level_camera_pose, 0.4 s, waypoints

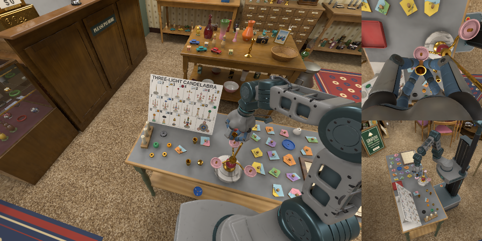R 246 595 410, 0 100 1, -85 0 -53, 19, tips 0 -22 156, 18 0 156, 0 16 157, -19 0 157. Base. Head 8 50. Camera 787, 0 77 64, 100 0 0
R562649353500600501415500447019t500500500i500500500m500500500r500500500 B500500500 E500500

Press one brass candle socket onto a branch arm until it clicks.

R566646352500600500413500450004t500528483i462500471m500459468r541500468 E499500
